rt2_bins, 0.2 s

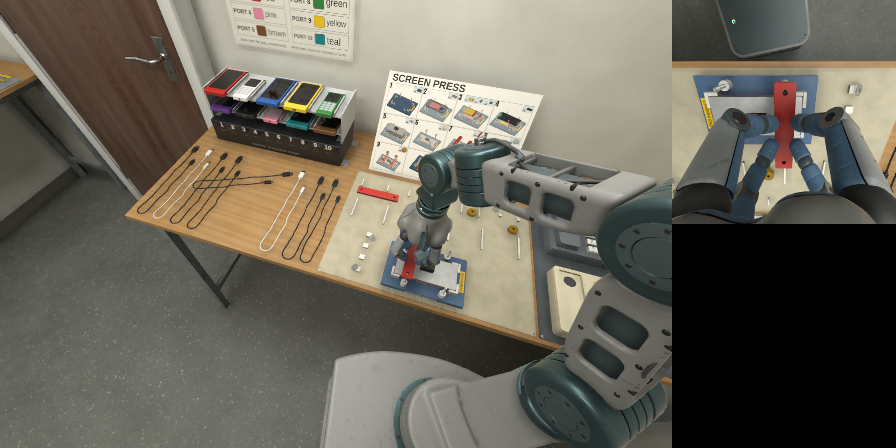R 403 40 90, 0 0 -100, 83 56 0, 26, tips 0 -22 158, 24 0 158, 0 23 158, -23 0 158. Base. Camera 13 173 690, 59 8 -80, 13 -99 0

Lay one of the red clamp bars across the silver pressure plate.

0 128 128 127 128 129 129 237 128 128 128 128 128 128 128 128 128 128 128 128 128 128 128
